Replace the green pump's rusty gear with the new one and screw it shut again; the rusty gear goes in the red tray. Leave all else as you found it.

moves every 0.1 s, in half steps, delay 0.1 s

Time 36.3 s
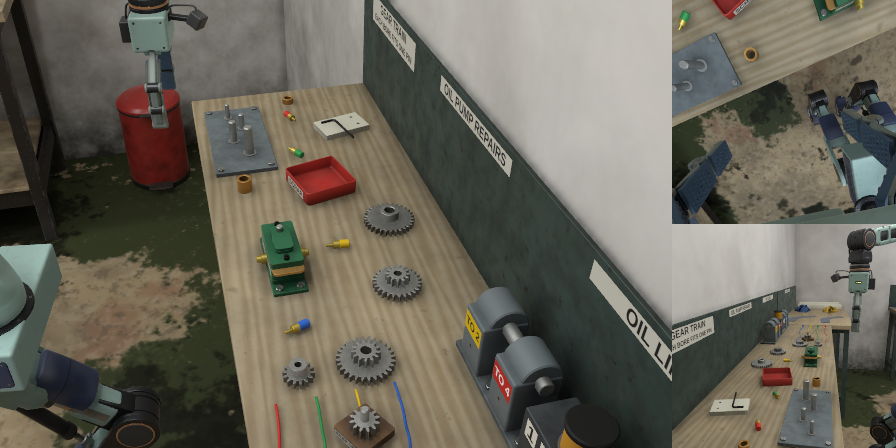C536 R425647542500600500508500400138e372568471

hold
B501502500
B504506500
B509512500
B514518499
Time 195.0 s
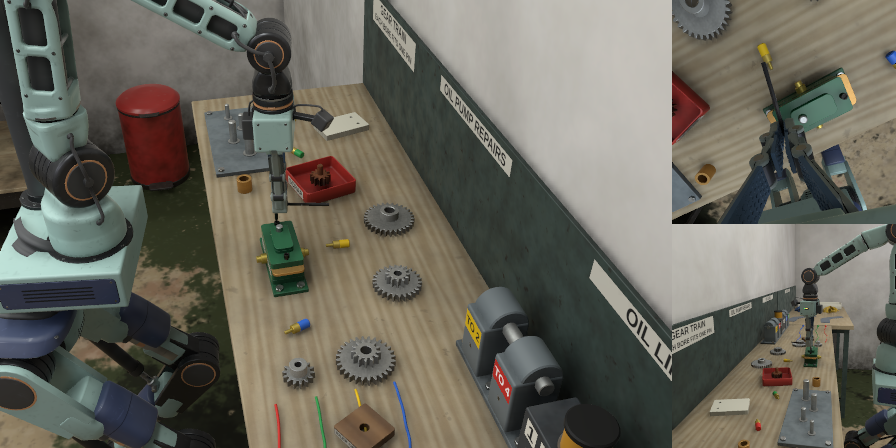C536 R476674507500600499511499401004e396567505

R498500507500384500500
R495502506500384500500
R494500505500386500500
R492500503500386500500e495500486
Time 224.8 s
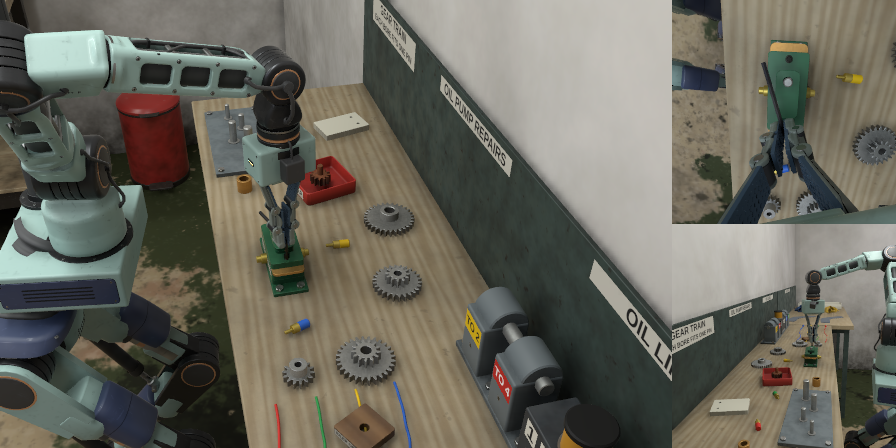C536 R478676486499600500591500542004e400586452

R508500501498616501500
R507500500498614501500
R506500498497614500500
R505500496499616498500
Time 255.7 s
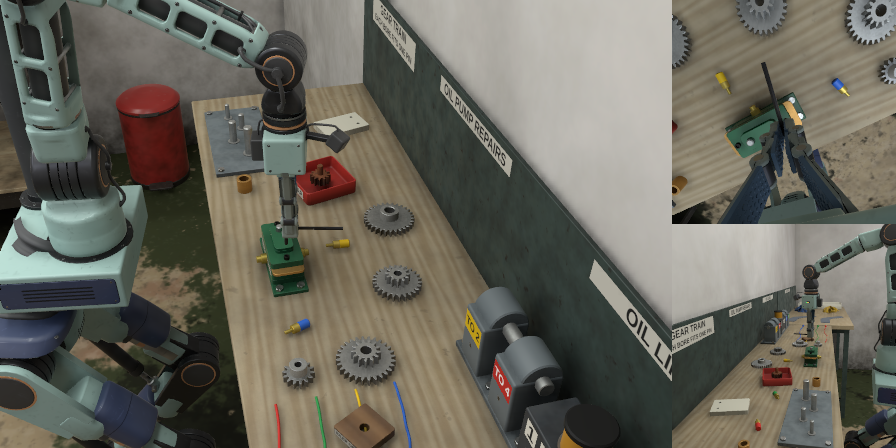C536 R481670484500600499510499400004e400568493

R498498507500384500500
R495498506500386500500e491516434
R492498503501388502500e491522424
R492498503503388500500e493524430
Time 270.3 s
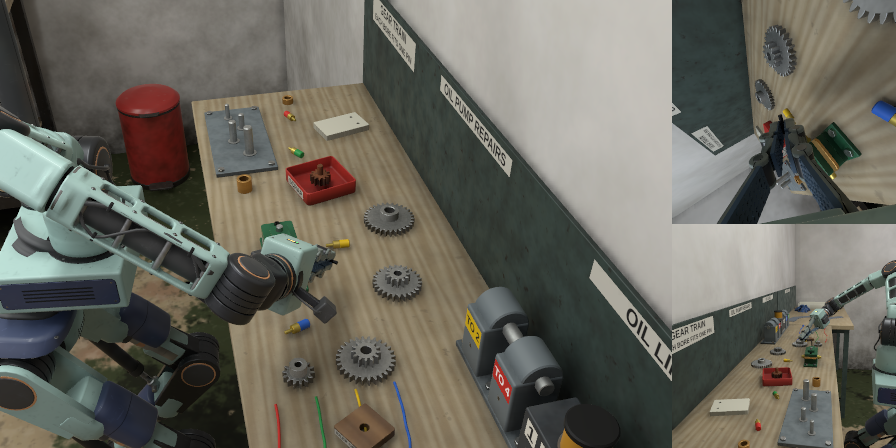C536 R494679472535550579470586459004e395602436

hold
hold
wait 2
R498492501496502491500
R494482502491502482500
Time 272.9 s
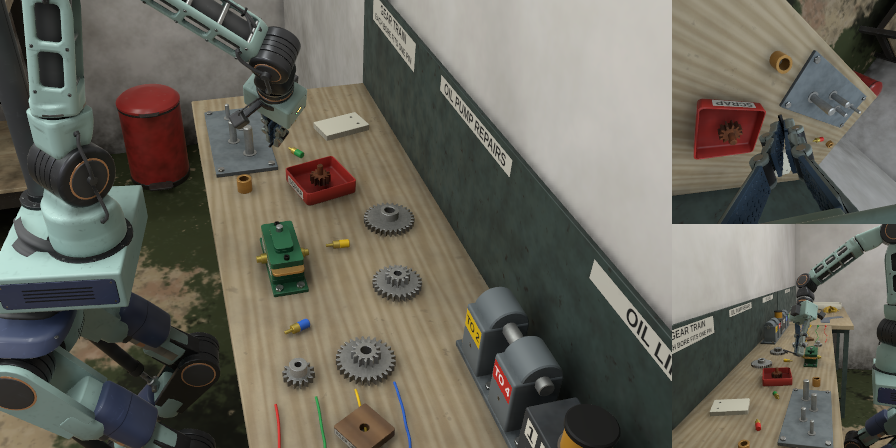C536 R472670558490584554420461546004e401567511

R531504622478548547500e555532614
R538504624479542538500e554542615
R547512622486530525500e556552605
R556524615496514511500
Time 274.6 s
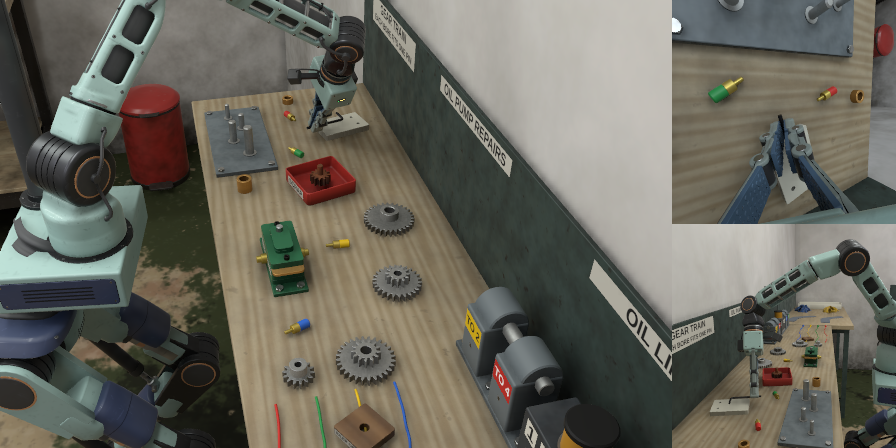C536 R490691605477587544461450577004e429591555

R500516500
R500510500
hold
hold
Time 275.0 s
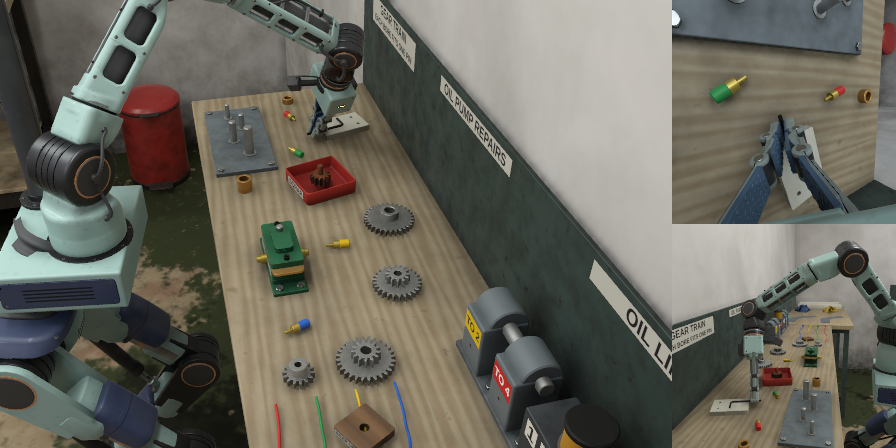C536 R490694605478587544461451577004e430592556

hold
R500502500500500500514
hold
hold
hold
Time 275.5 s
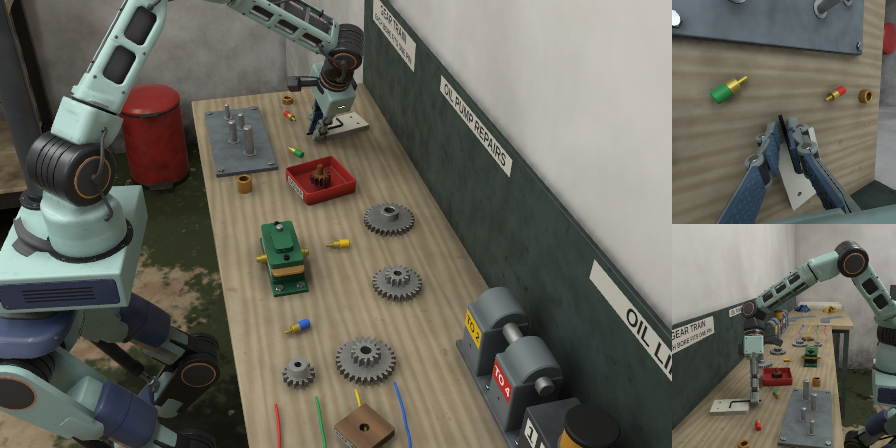C536 R490694605478587544461451577019e430592556

hold
hold
R500488500497500500500
R500466500493500498500
R500452500483500490500
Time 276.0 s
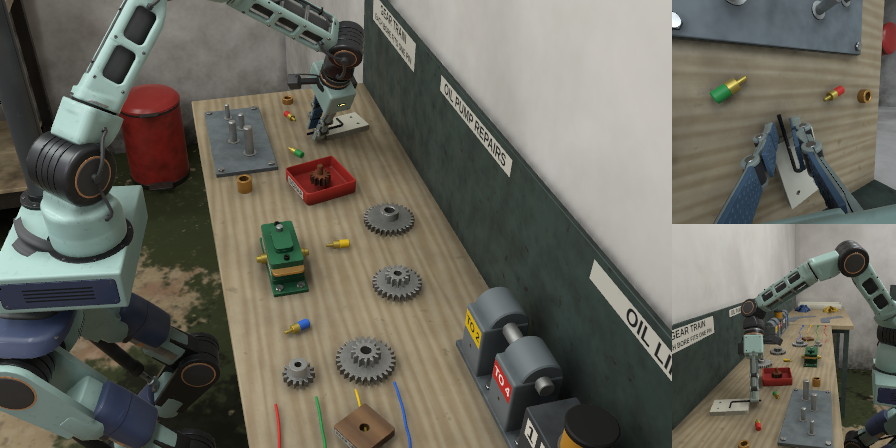C536 R490692605478588543460452578020e429591556

R500448497468500484500e447486520
R497452502460500480500e440496533
R493464510456500478500e440512547
R494488512459500478500e442532566
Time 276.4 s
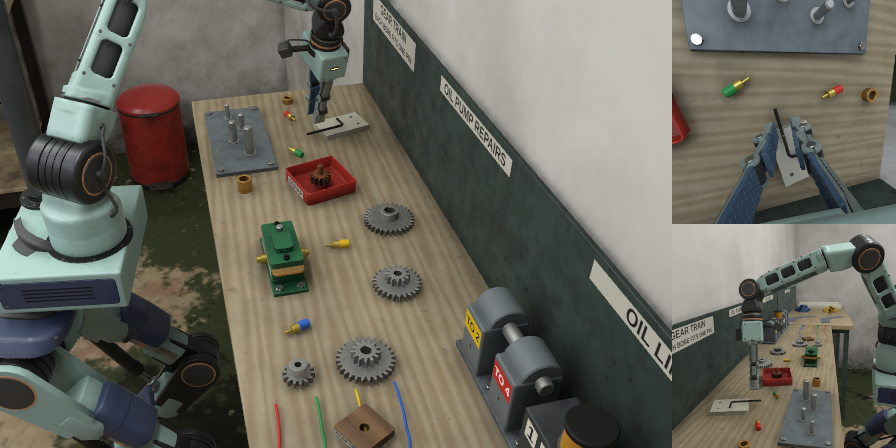C536 R490681605490597521456477587020e419588559

R496518508468500484500e451548572
R498528501480500490500e466544555
hold
R500504500499500498500
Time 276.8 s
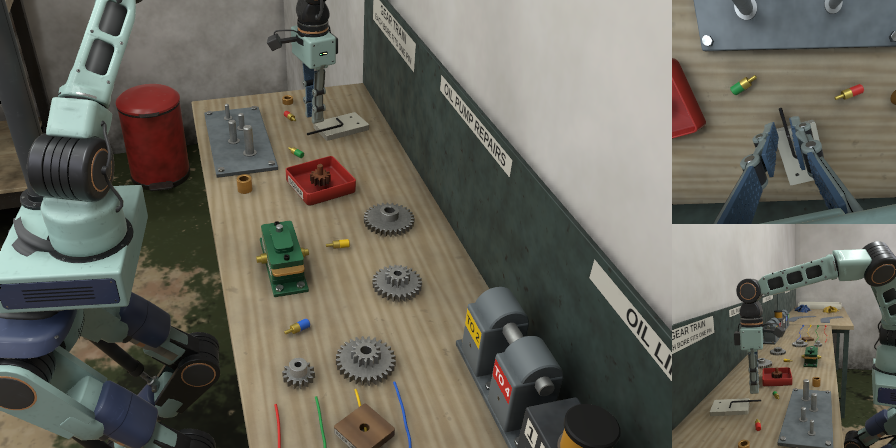C536 R489684606500600500455500589020e409597572

hold
hold
hold
R502520499500500500494
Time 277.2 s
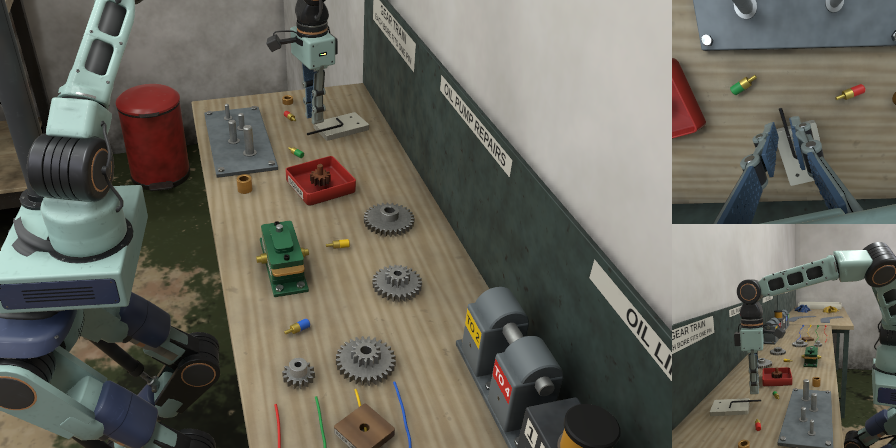C536 R489684606501600500455500589020e409597573

R503540500500498500500
R501544502
R500536500
R500520500
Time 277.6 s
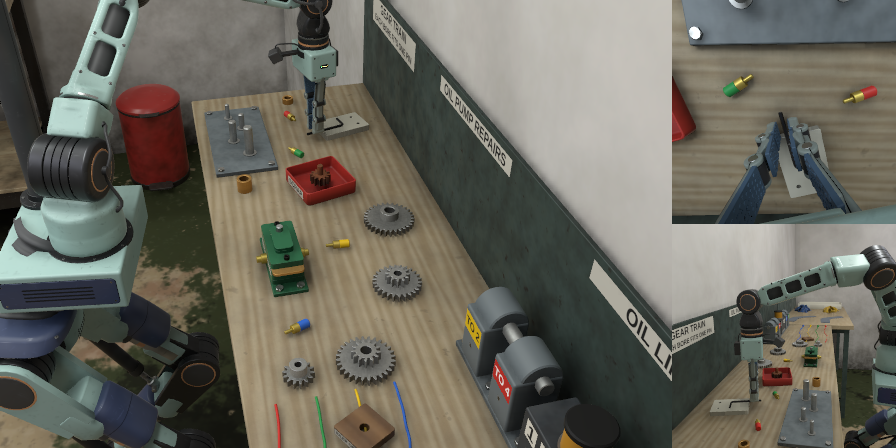C536 R489691607501600500454500589014e410599574

hold
hold
hold
R500500500500500500486
hold
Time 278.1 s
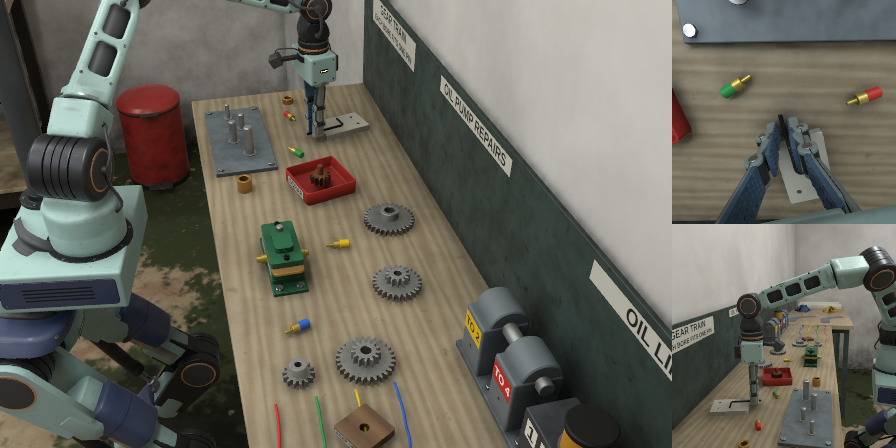C536 R489693607501600500454500589014e410600575

hold
hold
hold
hold
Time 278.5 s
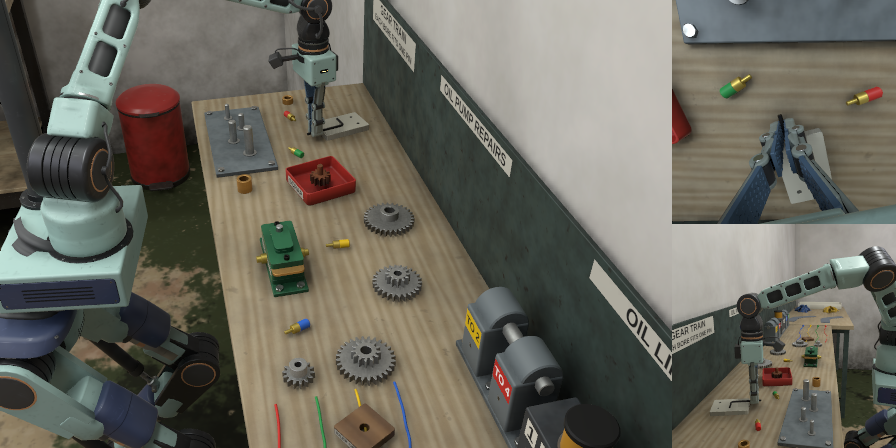C536 R489693607501600500454500589004e410600575

R503490498500490500500
R506472495500470500500
R514466492500448500500
R527472490500430500500
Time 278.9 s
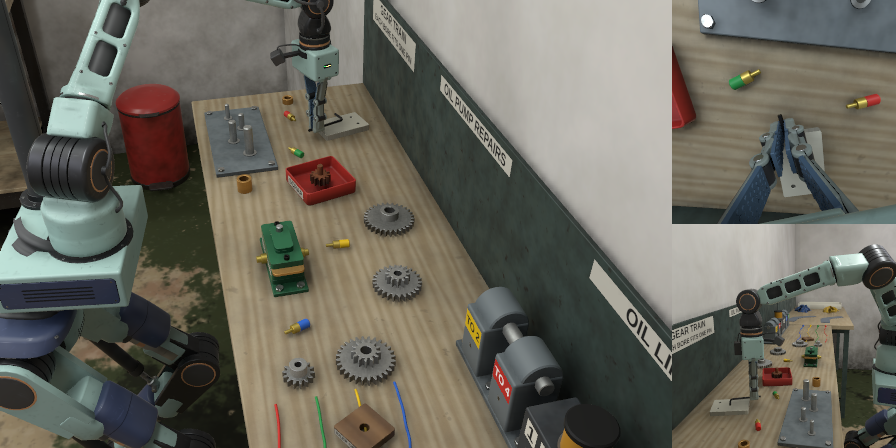C536 R490689606501600500441500581004e411599573

R536482491500418500500
R541490494500414500500
R543498498502414499500
R544504499502414499500e544516492
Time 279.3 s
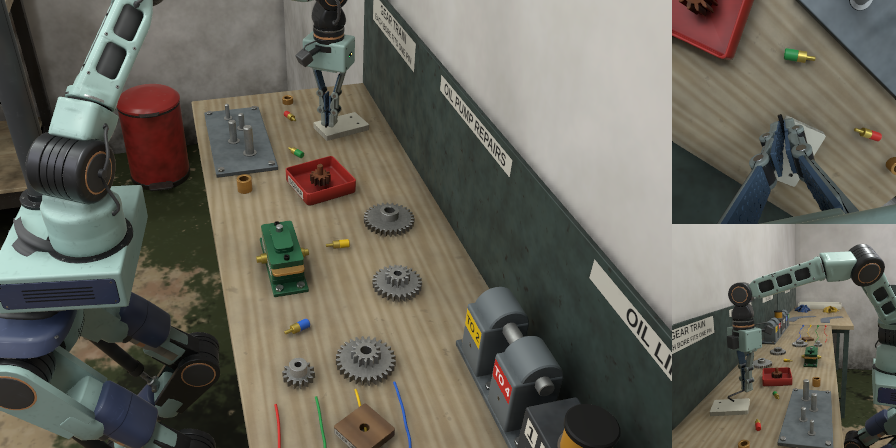C536 R499686604500600500405500531004e419597569

R542512503502414499500
R538522507502414499500
R529528506500430497500
R514528502500460497500
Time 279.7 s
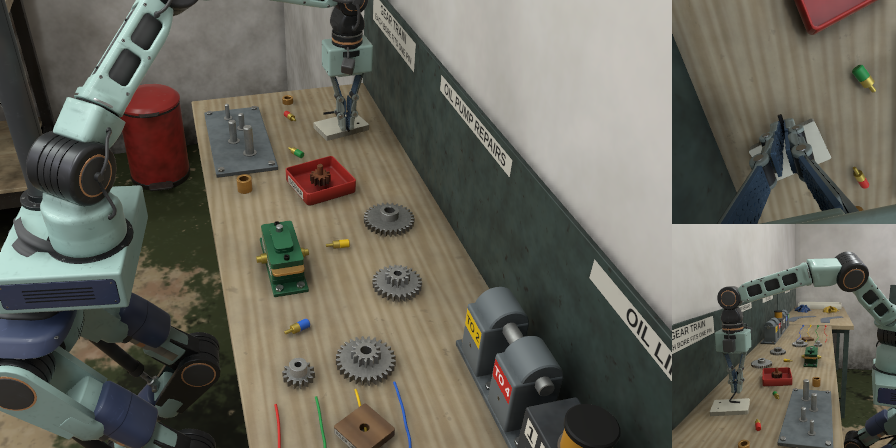C536 R507689605500600500405500467004e429601567

R504522502500480500500
hold
hold
hold
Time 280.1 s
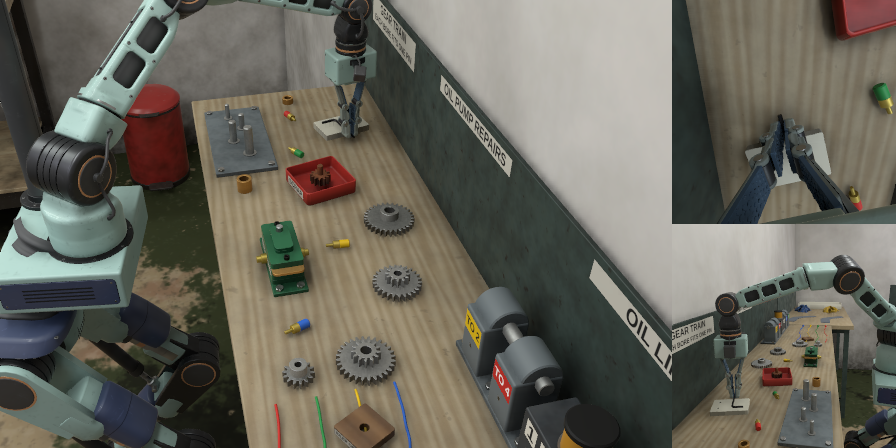C536 R508693605500600500411500455004e431603567

hold
R500500500500500500510
R500500500500500500508
hold
hold
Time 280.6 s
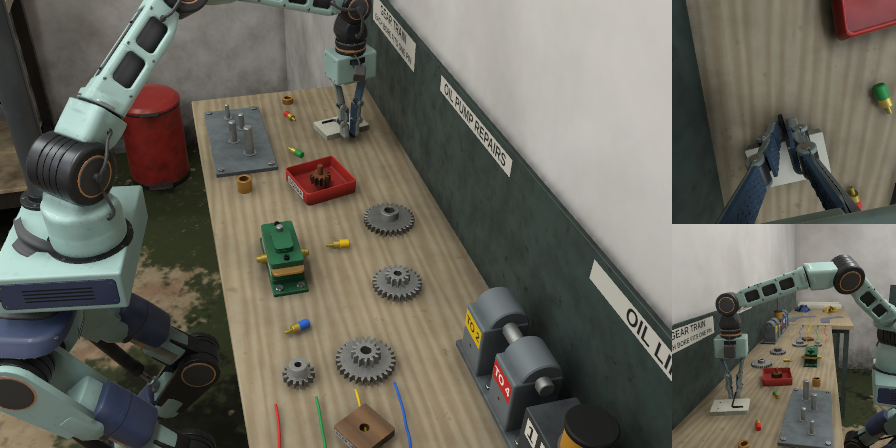C536 R508693605500600500411500455014e431603567

R500498500
R500480500
R500460500
R499442498
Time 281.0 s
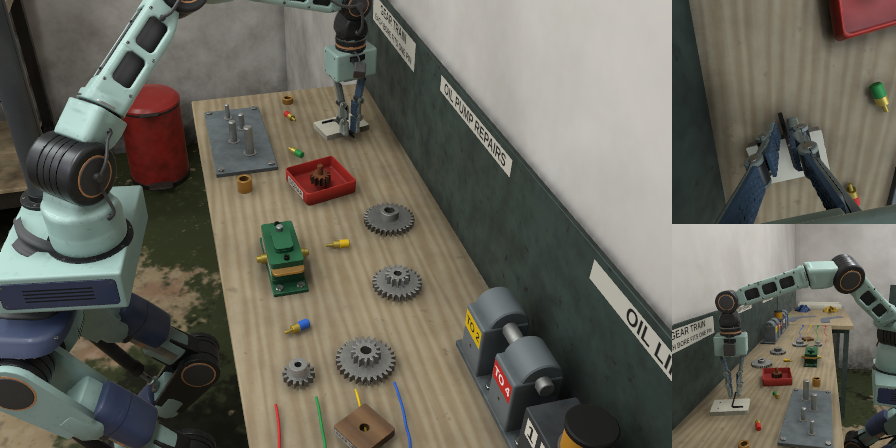C536 R508690605500600500411500455014e431603567

R499432498
R500420500
R500412500
R500426500
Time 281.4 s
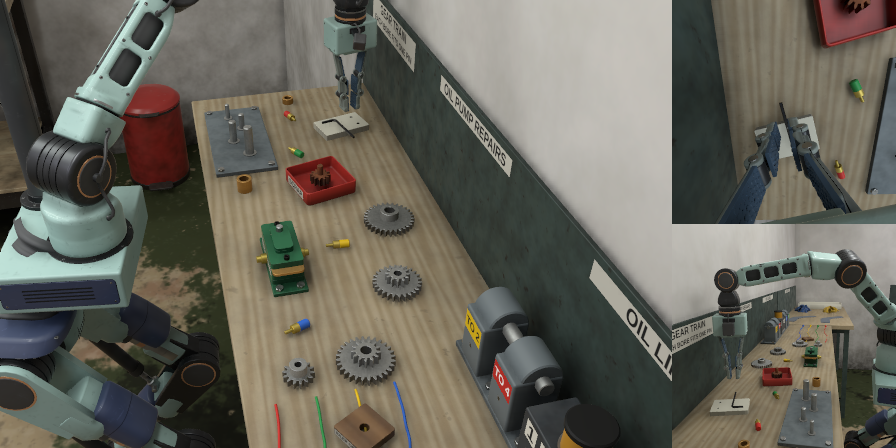C536 R508674605500600500411501455014e430599564

R500450500
R500474500
hold
hold
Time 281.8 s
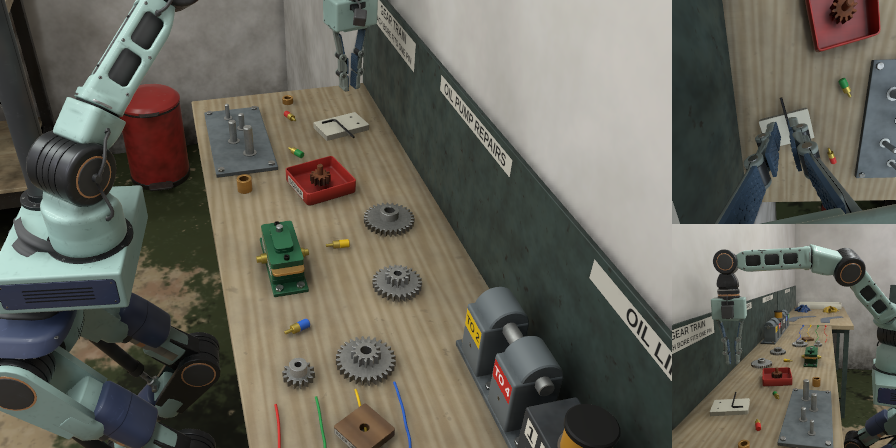C536 R508664605500600500411500455014e431598562

hold
hold
hold
hold
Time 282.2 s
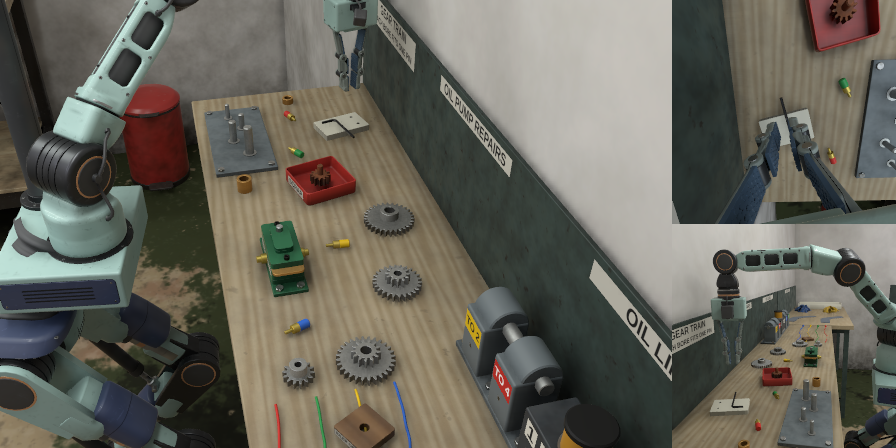C536 R508664605500600500411500455014e431598562

hold
hold
hold
hold
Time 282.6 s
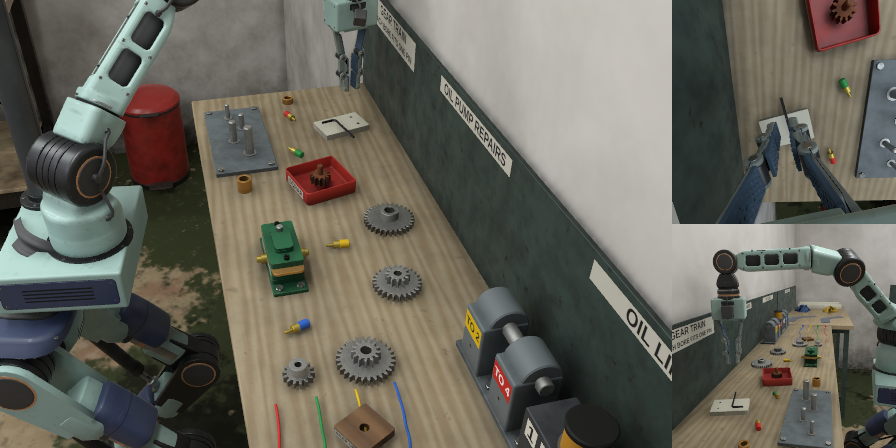C536 R508664605500600500411500455014e431598562

done
